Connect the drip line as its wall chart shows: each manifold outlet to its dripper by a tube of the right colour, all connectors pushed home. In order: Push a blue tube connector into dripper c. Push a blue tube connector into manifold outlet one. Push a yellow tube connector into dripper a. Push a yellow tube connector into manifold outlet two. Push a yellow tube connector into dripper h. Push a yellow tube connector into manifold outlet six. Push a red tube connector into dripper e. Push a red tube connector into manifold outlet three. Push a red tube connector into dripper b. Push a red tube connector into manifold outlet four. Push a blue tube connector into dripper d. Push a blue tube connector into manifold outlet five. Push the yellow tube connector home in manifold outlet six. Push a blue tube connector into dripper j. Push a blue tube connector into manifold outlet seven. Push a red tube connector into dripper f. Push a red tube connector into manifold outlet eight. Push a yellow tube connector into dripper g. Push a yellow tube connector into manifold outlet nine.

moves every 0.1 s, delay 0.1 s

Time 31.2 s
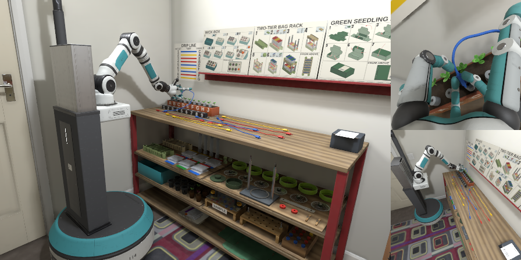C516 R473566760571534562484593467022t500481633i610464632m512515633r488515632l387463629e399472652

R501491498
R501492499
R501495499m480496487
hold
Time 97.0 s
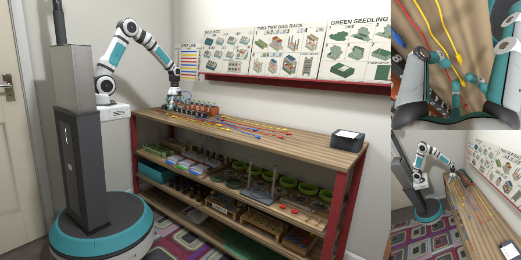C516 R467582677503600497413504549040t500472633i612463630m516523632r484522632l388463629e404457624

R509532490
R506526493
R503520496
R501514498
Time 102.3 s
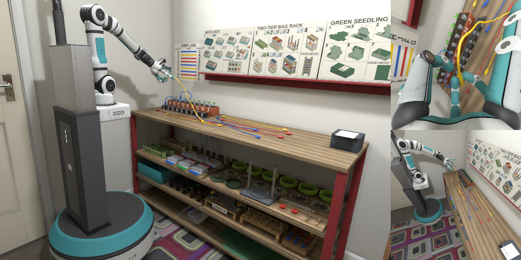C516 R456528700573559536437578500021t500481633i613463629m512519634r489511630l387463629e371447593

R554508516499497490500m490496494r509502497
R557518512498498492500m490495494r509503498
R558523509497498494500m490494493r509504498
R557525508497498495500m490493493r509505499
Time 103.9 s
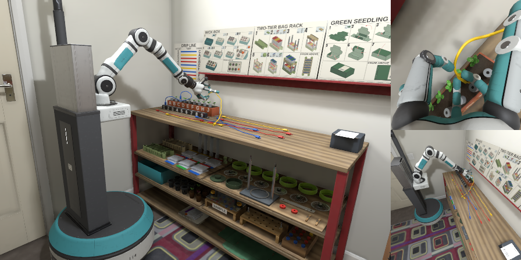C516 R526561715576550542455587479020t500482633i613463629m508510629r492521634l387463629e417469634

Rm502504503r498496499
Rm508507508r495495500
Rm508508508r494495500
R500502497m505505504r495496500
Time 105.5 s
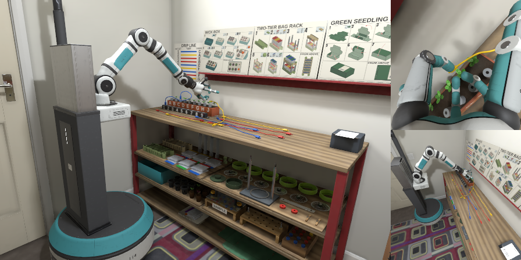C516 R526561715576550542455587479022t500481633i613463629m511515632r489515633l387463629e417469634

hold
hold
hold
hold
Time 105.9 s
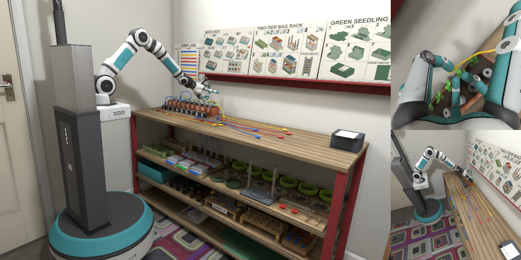C516 R526561715576550542455587479022t500481633i613463629m511515632r489515633l387463629e417469634

hold
hold
hold
hold
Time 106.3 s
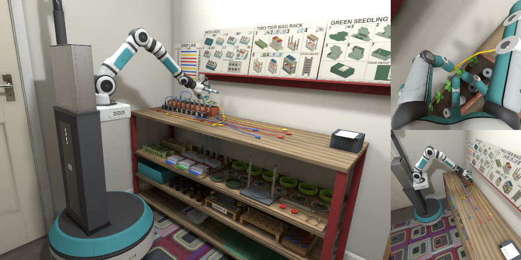C516 R526561715576550542455587479022t500481633i613463629m511515632r489515633l387463629e417469634

hold
hold
hold
hold
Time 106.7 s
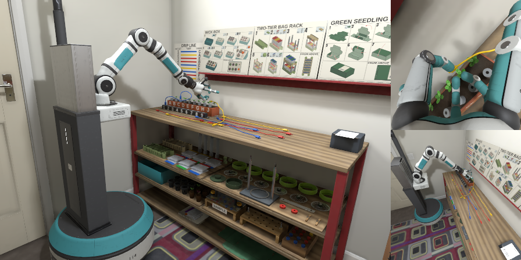C516 R526561715576550542455587479022t500481633i613463629m511515632r489515633l387463629e417469634

Rt500499500m500501500r499501500
R500500497t500495500m502504500r497503500
R500498497t500492500m505506500r496506500
R501497498t500491500m506507500r495507500
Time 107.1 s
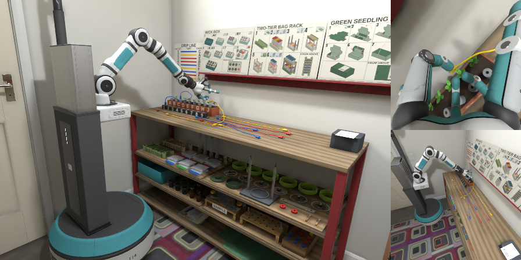C516 R526561714576550542455587479029t500477633i613463629m513518632r487518633l387463629e417469633

R501498498
R500498497
R498497496
R496497495
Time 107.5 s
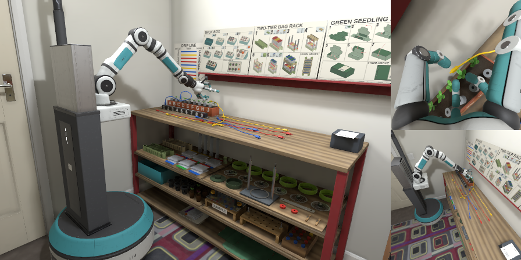C516 R526559714576550542455587479042t500471633i613463629m517523632r483523633l387463629e416468633

R493496493
R490495490
R484494485
R480492479
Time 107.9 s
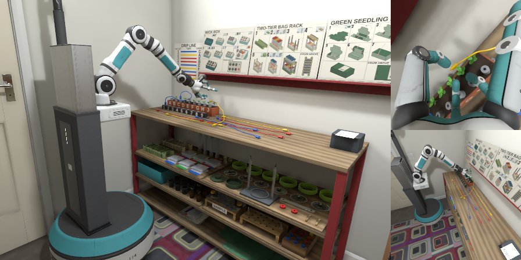C516 R521557711576550542455587479042t500471633i613463629m517523632r483523633l387463629e412464630

R476489472
R473486467
R472486465501500501500
R473487465502502502500
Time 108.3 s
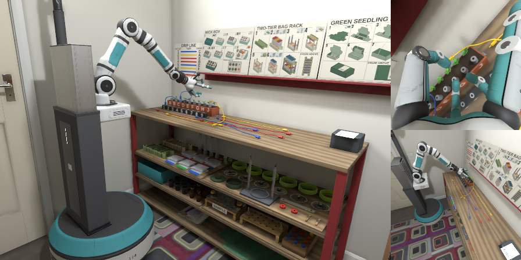C516 R508550699576550543455587480042t500471633i613463629m517523632r483523633l387463629e401455620

R478488469505505503500
R484490475509508505500
R492494481514512508500
R498496486518516510500t500501500m499499500r500499500
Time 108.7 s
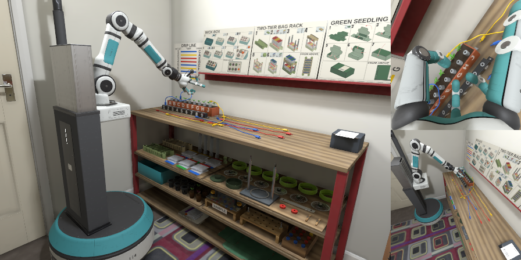C516 R500545689577549540447585497042t500471633i613463629m517523632r483523633l387463629e392450612

R501498487519517510500
R501499487519517510500
R503499486519518509500
R504500485519518509500
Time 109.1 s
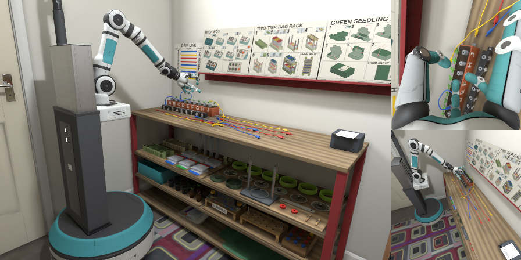C516 R501544684580550534440572536040t500472633i613463629m517522632r483522633l387463629e390450610

R504501485518518509500
R504501485518518509500
R505502485519518508500
R505503485519518507500
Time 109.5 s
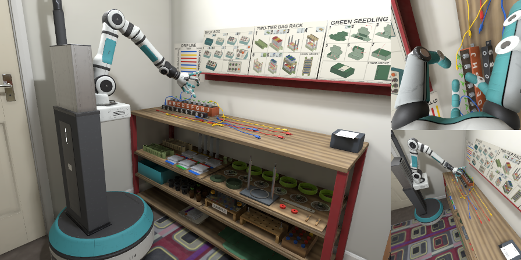C516 R502544678582551526447549569040t500472633i613463629m516522632r483522633l387463629e389449609

R506503485518519507500
R506503484518519508500
R506504484518519507500
R507504484518519506500
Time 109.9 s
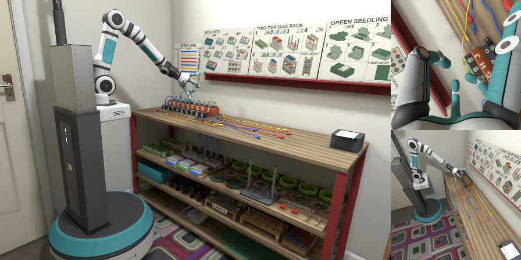C516 R504545671583554517467521592040t500472633i613463629m516522632r483522633l387463629e390450609

R507504485518520506500
R507504485518520506500
R507504485518520506500
R507504484518520505500
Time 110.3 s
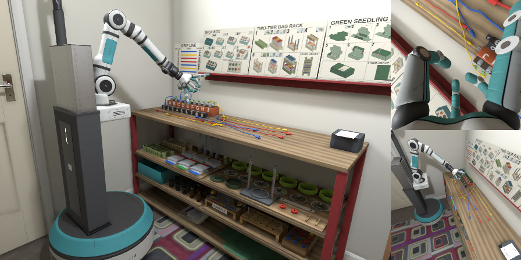C516 R507546665582557508496493600040t500472633i613463629m516522632r483522633l387463629e391450610

R507504484517521504500
R507505485517521504500
R508505485517521504500
R508505485517521504500
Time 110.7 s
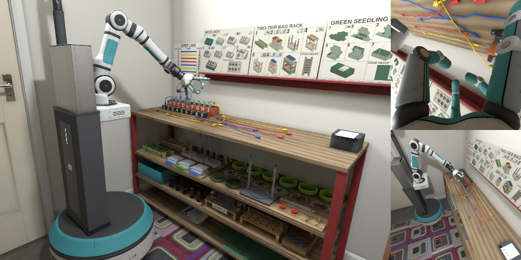C516 R509548659580561499524470592040t500472633i613463629m516522632r483522633l387463629e393450611

R507505485517521504500
R508505485516521503500
R508506485516522503500
R508505486516522503500
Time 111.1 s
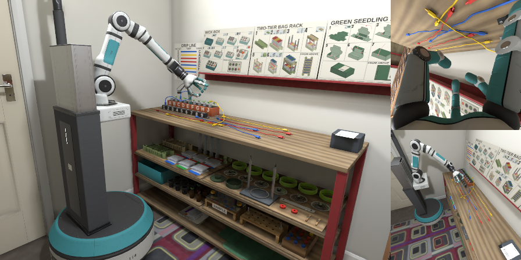C516 R513550652574566489556449566040t500472633i613463629m516522632r483522633l387463629e397452612

R507505486515522502500
R508506485515523502500
R508506486515523502500
R508506486515523502500
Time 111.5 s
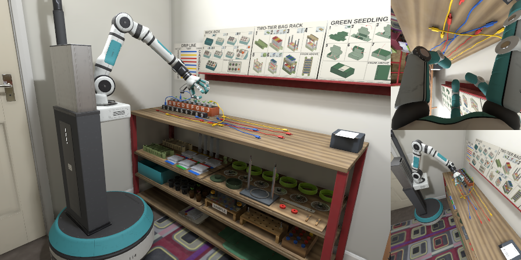C516 R516553646567572481574439529040t500472633i613463629m516522632r483522633l387463629e401453613

R508506486514523502500
R508506486514523502500
R507506487514523502500
R508506486514523502500
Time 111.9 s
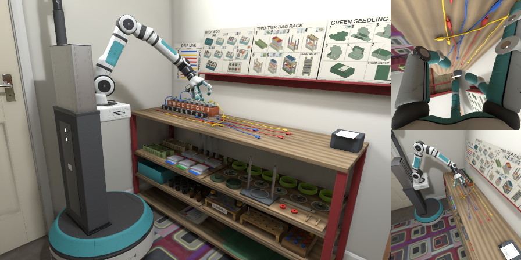C516 R519555640557578475578439489040t500472633i613463629m516522632r483522633l387463629e406455614

R508507487514523502500
R508507487513524502500
R507507488513524502500
R507507487513524502500
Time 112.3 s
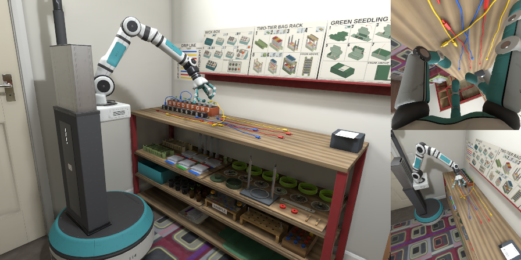C516 R521558635546585473568447449040t500472633i613463629m516522632r483522633l387463629e412458613

R507507487513524503500
R507507488513524503500
R507508489512524503500
R507508488512524503500
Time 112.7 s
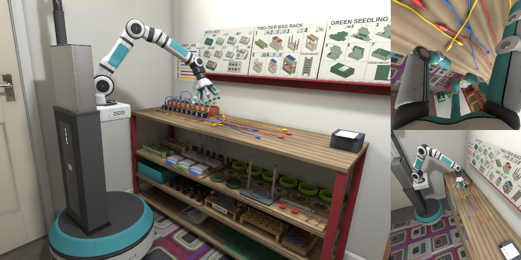C516 R524561631533591476545462419040t500472633i613463629m516522632r483522633l387463629e418461612

R507509489512524503500
R506509489512524504500
R506509490512524505500
R505509491512524505500
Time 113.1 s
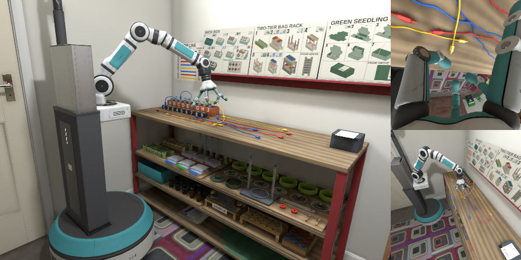C516 R526565627521596482518478404040t500472633i613463629m516522632r483522633l387463629e423464611

R505509491511524505500
R505510492511524506500
R504511493511523507500
R503509495511521506500
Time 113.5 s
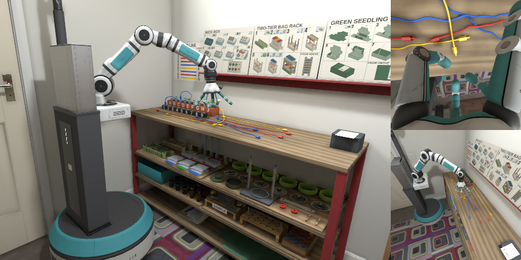C516 R527569624507600495478497402040t500472633i613463629m516522632r483522633l387463629e431470607

R502507497508516505500
R501505497505510504500
hold
R500502498501501500500
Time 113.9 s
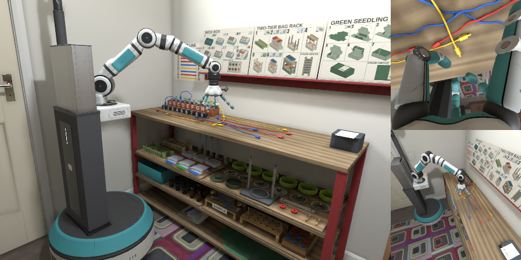C516 R528571624502600503462503408040t500472633i613463629m516522632r483522633l387463629e434473605

hold
hold
R502508501500499500500
R504518504500497500500
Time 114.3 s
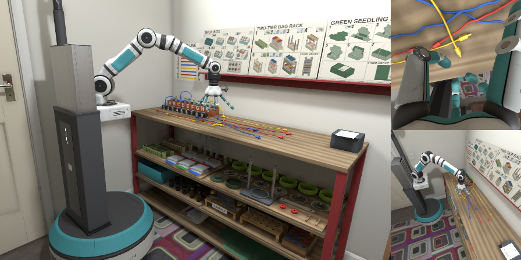C516 R528572624502600503462503407040t500472633i613463629m516522632r483522633l387463629e435473605

R507530507500495500500
R508535508500494500500
R507532507500495499500
R505522505500496499500
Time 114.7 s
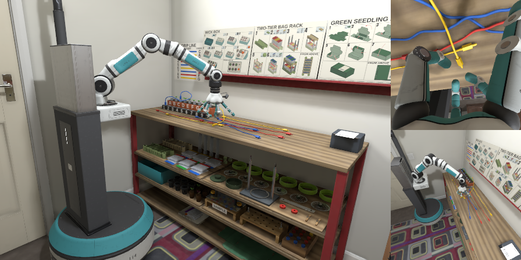C516 R531586627501600503469503405040t500472633i613463629m516522632r483522633l387463629e441480608

R502511502
hold
hold
hold
hold
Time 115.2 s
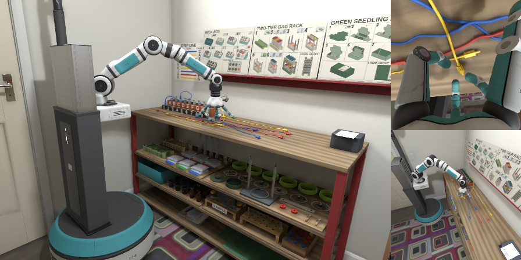C516 R531588628502600503471503404040t500472633i613463629m516522632r483522633l387463629e442481608

hold
R501501499
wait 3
R502504501
R503507503501501500500
R504512505501502500500
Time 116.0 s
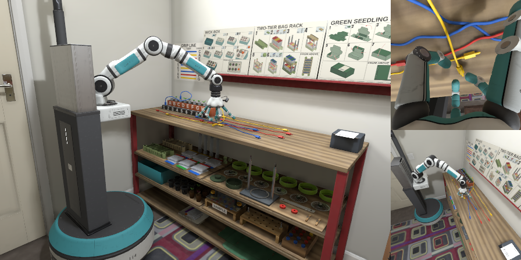C516 R532590629502600503470504405040t500472633i613463629m516522632r483522633l387463629e442483609

R504515504500502500500
R503515502
R502511501500501500500
R501507500
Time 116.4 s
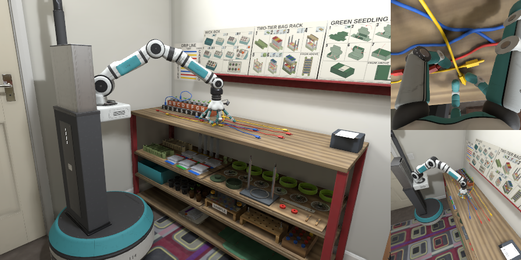C516 R533595631502600503468503405040t500472633i613463629m516522632r483522633l387463629e445486610

hold
hold
Rt500502500m499499500r501499500
Rt500505500m497496500r504496500
R500501498t500505500m495494500r505493500
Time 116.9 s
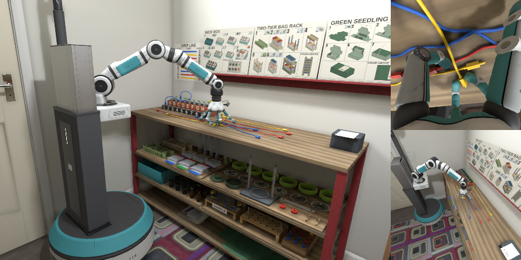C516 R533596631502600503468503405036t500474633i613463629m516521632r484521633l387463629e445487610

Rt500505500m497496500r503496500
Rt500504500m497496500r503496500
Rt500504500m498497500r503497500
Rt500501499m499499499r502498499l501500501
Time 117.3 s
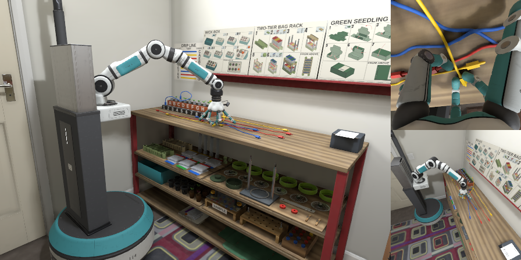C516 R533596631502600503468503405024t500480633i613463629m512516633r488516633l387463629e445487610

Rt500505496i497501502m497496497r504495496l504501504
Rt500507494i494502505m495494495r505494494l506502505
Rt500506496i494502505r505495496l506502506
Rt500503499i494502505m497496498l506502505
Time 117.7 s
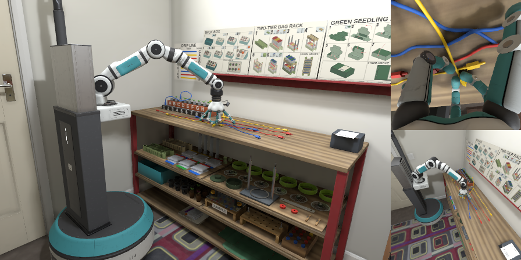C516 R533596631502600503468503405011t500486628i608465633m508511629r493510628l392465634e445487610

Rt500501501i494502505m499499500r501499500l506502505
Rt500495505i506498495m503504504r497505504l494498494
R500497499l492497493
R500493499
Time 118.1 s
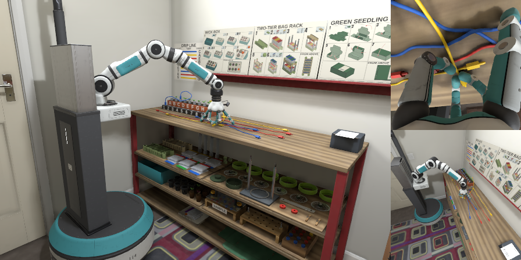C516 R533595631502600503468503405016t500484632i610464632m510513631r491513631l391465632e445486610

R500486499i503499497
R501480498
R501476498
R500476499
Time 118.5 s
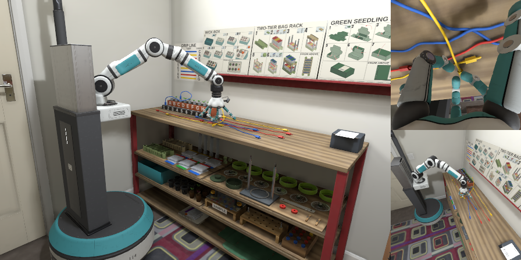C516 R533587630502600503468503405019t500482632i612463629m511514632r490514632l387463629e442483609

R500482499
R501488499
hold
hold
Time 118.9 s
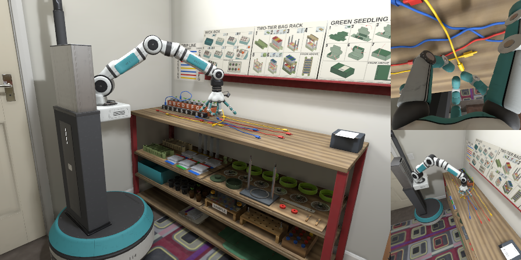C516 R533581630502600503468503405019t500482632i613463629m511514632r490514632l387463629e441481609

R500501499
hold
R500500498t500498500m501502500r498502500
R498495495t500495500m503505500r496504500
R496490491501499500500t500492500m505507500r495507500
R493484487501498500500t500492500m505507500r495507500
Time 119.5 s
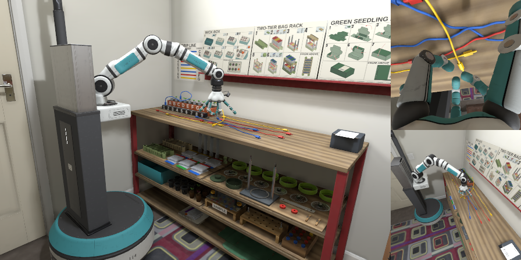C516 R533579629502600503468503405026t500479633i613463629m512517632r488517632l387463629e439479608

R491481483500498500500r497505501
R491484485
R493489488500499500500
R497495493
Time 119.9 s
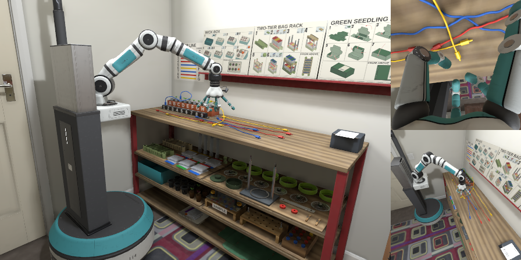C516 R529572624502600503470504405039t500472632i613463629m516522632r484523633l387463629e434473605

hold
hold
R493498501497500500500
R485495503494501501500t500502500m499499500r501498500
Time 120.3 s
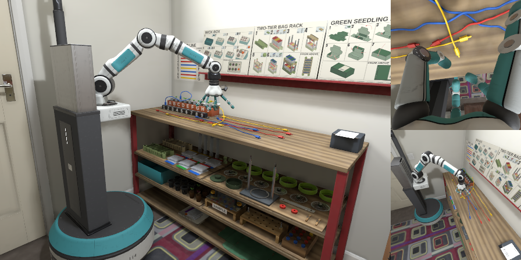C516 R528571623502600503471503404040t500472632i613463629m517523632r484523633l387463629e433472605

R473492508490502503500t500506500m497496500r503495500
R464494511485502505500
R464497512483502507500t500505500m497496500r503495500
R468500510483503509500t500504500m497496500r503496499
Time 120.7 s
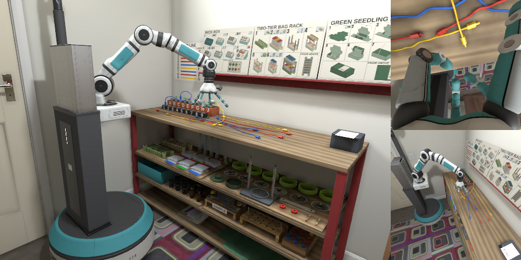C516 R517568626498599489469488406032t500477633i613463629m514520632r486519633l387463629e428468609

R478502507487503508500t500504500m497496500r503496499
R488503504491502506500t500504500m497496500r503496500
Rt500504500m497496500r503496500
Rt500505500m497496500r503496500
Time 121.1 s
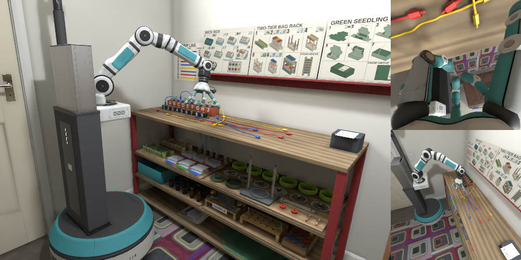C516 R507568630486594470468467411021t500482633i613463629m511515632r489514632l387463629e428469615

R500500498500500501500t500505500m497496500r503496500
Rt500505500m497496500r503496500
Rt500505500m497496500r503496500
Rt500505500m497496500r503496500
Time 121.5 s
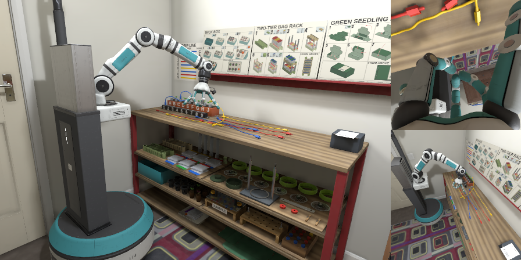C516 R506568629485594469469465412008t500489633i613463629m508510633r493509633l387463629e429470616

R501505501500501500500t500505500m497496500r504496500
R502510503500504500500t500505500m496495500r505495501
R503518507500508500500t500501500m497498500r503498499
R504525511500511500500t500504496i497501503m495496495r505496495l502501502
